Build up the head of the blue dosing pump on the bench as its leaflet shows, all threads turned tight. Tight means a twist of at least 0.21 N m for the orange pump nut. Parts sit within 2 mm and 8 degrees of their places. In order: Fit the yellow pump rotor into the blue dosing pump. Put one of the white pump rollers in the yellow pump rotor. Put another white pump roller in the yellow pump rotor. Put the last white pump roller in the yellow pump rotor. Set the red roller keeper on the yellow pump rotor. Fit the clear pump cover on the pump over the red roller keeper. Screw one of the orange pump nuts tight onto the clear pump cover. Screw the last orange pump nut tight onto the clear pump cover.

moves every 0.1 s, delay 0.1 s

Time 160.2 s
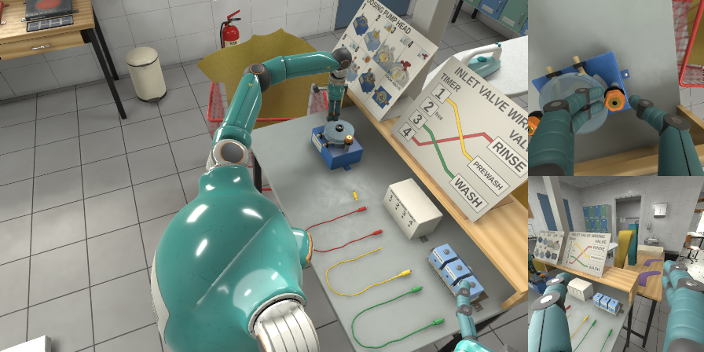C550 R601656304567507574575496434126t500425646i512574647m488574647e540718235 L562728522500600501491499600034t500526646i512475646m488476646e492671496

L500500500500459500500
L500500500500472500500
L500500500500486500500
L499500500500495500500
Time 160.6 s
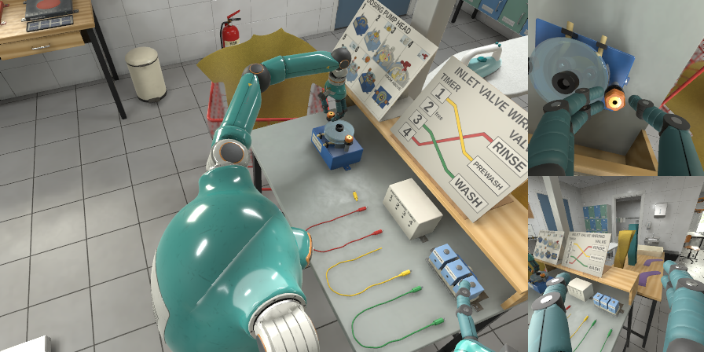C550 R601656304567507574575496434126t500425646i512574647m488574647e540718235 L562728522500600500435500576034t500526646i512475646m488476646e492671496

L500500500
hold
hold
hold
L499500500500501501500t500495500i500504500m500504500
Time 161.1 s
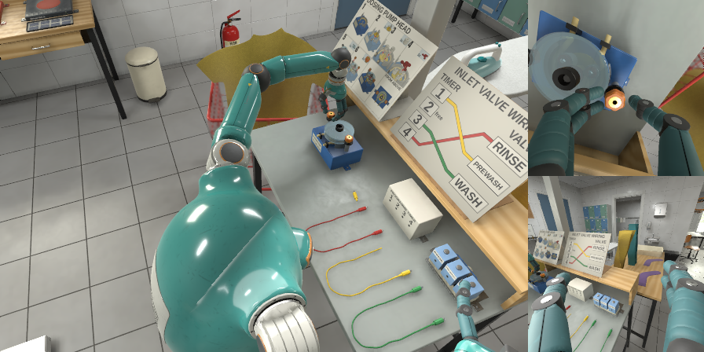C550 R601656304567507574575496434126t500425646i512574647m488574647e540718235 L562728522500600500432500573034t500526646i512475646m488476646e492671496

L499500499500502501500
L500500499500502500500t500495500i500504500m500504500
L500499500500502500500t500495500i500504500m500504500
L500500501500502500500t500495500i500504500m500504500
